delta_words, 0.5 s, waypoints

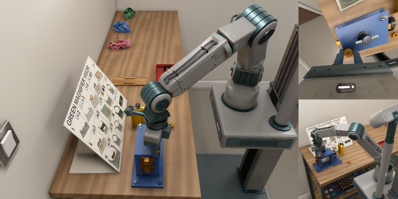R 11 661 528, 0 100 0, 28 0 96, 29. Base. Camera 1684, -1 65 76, 100 2 0

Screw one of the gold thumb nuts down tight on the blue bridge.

R right 1 near 1 cw 54 close 28 B500500500
